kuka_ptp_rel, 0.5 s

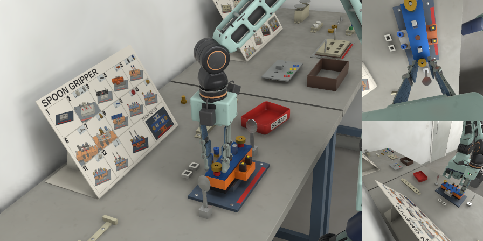R joints 19 23 44 115 -20 50 -48, 433 133 112, 0 1 -100, -99 10 0, 32. Torso joints 293. Base. Camera 122 1139 814, 32 -82 -48, -94 -32 -8

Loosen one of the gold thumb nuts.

PTP_REL {A1 -9.22, A2 -2.35, A3 -11.21, A4 -0.12, A5 5.69, A6 -1.05, A7 51.18}
